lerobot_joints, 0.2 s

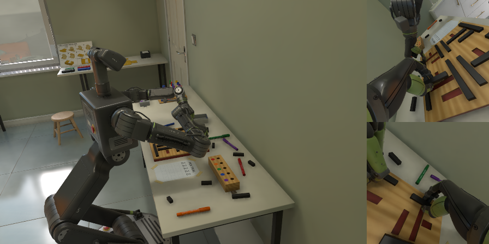R joints 61 25 -75 110 27 -103 90, 481 -74 34, 2 0 -100, 95 -31 2, 12, tips 16 32 125, 24 59 125, 6 59 125, -10 43 56, -22 42 51. L joints 67 35 -69 77 116 -73 -76, 494 82 61, 0 -22 -97, 28 93 -21, 10, tips 14 -33 124, 24 -57 125, 7 -59 125, -10 -43 56, -22 -42 51. Torso joints 325. Base. Camera -311 -1300 832, 45 79 -42, 85 -52 -7
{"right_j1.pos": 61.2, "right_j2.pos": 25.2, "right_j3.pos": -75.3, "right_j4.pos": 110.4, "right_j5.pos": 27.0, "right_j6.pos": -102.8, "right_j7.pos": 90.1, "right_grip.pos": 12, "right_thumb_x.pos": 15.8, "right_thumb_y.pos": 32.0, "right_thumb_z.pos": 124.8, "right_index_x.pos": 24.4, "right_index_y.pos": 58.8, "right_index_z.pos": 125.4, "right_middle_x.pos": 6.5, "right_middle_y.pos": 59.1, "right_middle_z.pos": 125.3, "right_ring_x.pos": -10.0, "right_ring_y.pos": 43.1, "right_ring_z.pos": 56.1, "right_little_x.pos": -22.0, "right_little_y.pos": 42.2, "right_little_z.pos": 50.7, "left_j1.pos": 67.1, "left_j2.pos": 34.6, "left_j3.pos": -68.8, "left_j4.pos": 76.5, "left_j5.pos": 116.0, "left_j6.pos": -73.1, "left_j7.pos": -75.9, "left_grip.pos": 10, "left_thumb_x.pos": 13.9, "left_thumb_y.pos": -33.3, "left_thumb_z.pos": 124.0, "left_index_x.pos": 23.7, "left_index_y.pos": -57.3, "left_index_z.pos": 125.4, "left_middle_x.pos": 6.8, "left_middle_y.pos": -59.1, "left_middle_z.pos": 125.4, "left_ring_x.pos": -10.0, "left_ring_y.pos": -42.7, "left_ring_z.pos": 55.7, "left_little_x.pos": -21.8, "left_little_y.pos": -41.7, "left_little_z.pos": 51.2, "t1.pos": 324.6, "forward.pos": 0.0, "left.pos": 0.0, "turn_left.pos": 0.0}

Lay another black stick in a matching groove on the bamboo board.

{"right_j1.pos": 61.3, "right_j2.pos": 25.0, "right_j3.pos": -75.2, "right_j4.pos": 110.3, "right_j5.pos": 27.1, "right_j6.pos": -102.9, "right_j7.pos": 90.0, "right_grip.pos": 21, "right_thumb_x.pos": 15.8, "right_thumb_y.pos": 28.0, "right_thumb_z.pos": 124.8, "right_index_x.pos": 24.4, "right_index_y.pos": 64.8, "right_index_z.pos": 125.4, "right_middle_x.pos": 6.5, "right_middle_y.pos": 65.1, "right_middle_z.pos": 125.3, "right_ring_x.pos": -10.2, "right_ring_y.pos": 42.9, "right_ring_z.pos": 56.0, "right_little_x.pos": -21.5, "right_little_y.pos": 41.8, "right_little_z.pos": 51.0, "left_j1.pos": 67.1, "left_j2.pos": 34.6, "left_j3.pos": -68.8, "left_j4.pos": 76.5, "left_j5.pos": 116.0, "left_j6.pos": -73.1, "left_j7.pos": -75.9, "left_grip.pos": 0, "left_thumb_x.pos": 16.7, "left_thumb_y.pos": -50.2, "left_thumb_z.pos": 118.1, "left_index_x.pos": 21.8, "left_index_y.pos": -47.8, "left_index_z.pos": 121.7, "left_middle_x.pos": 5.6, "left_middle_y.pos": -50.9, "left_middle_z.pos": 121.6, "left_ring_x.pos": -10.1, "left_ring_y.pos": -43.0, "left_ring_z.pos": 55.3, "left_little_x.pos": -21.3, "left_little_y.pos": -41.2, "left_little_z.pos": 51.6, "t1.pos": 324.6, "forward.pos": 0.1, "left.pos": 0.0, "turn_left.pos": 0.0}
